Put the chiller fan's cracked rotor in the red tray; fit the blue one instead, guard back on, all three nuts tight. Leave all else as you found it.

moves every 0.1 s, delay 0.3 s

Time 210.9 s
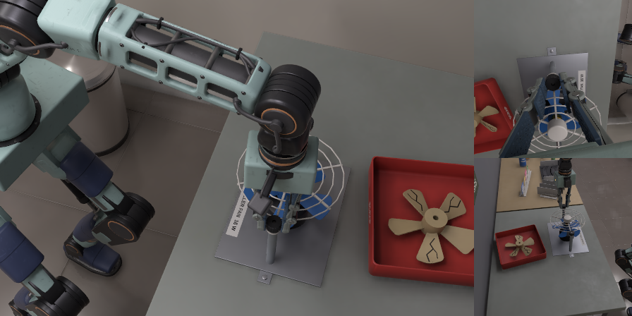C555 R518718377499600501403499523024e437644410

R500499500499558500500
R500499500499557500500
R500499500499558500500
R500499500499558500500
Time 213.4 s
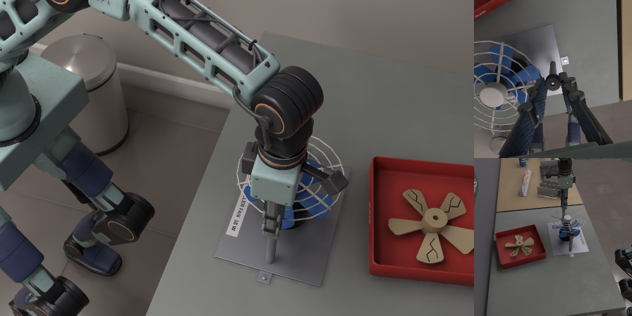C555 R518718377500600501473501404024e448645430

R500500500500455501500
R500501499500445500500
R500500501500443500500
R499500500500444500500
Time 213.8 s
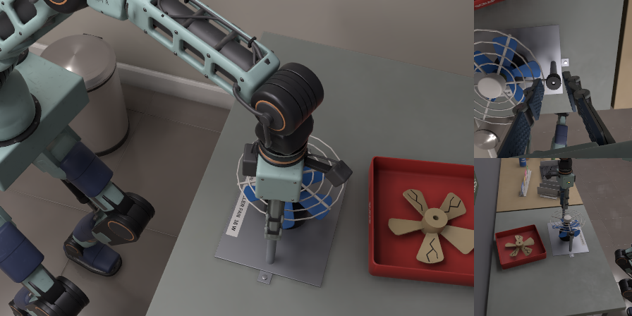C555 R518718377499600501497501400035e448644430

R500500500501444500500
R500500500501444500500
R500500500500444500500
R500500500500443500500
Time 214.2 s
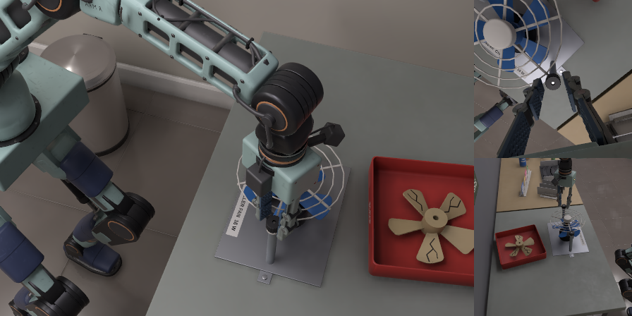C555 R518718377499600500574501433035e445643426

R500500500500444500500
R500500500500443500500
R500500500500444500500
R500500500500443500500
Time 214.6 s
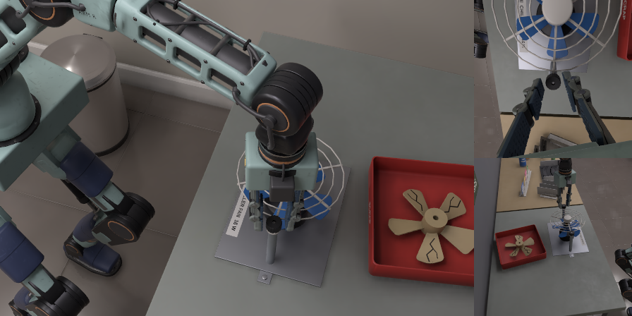C555 R518718377499600500599501512035e443643423

R500500500500444501500
R500500500500443501500
R500501500501443500500
R500500500501445500500
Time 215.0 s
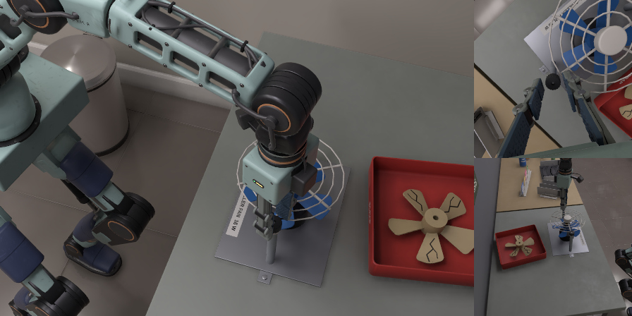C555 R518718377500600500556500583035e441642419

R500500500500444500500
R500500500500443500500
R500501500500443500500
R500500500500443500500
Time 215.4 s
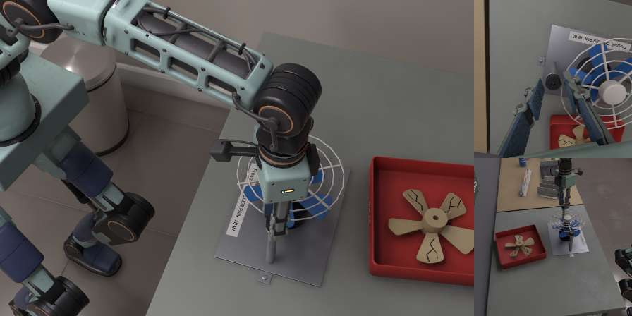C555 R518718377499600501474499597035e439643416

R500500500500444500500
R500500500500443500500
R500501500500444500500
R500501500500443500500
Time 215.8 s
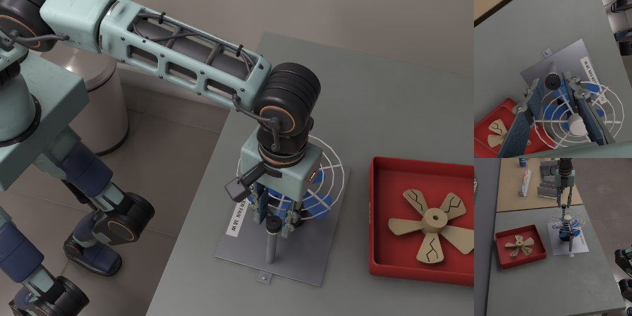C555 R517718377499600500409499542035e437643412

R500501500500448501480
R500501500500467501500
R500500500500488500500
hold
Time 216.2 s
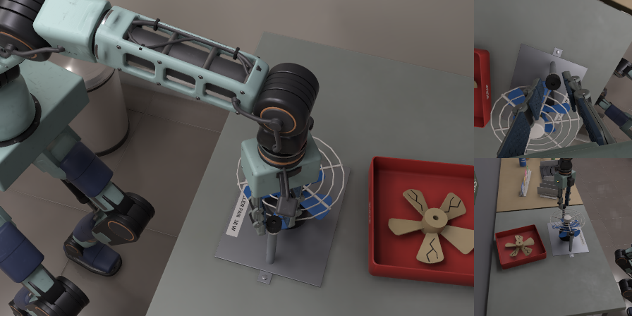C555 R517718377500600500408500460035e435644408

hold
hold
R500499500500504500500
R500499500500524500500
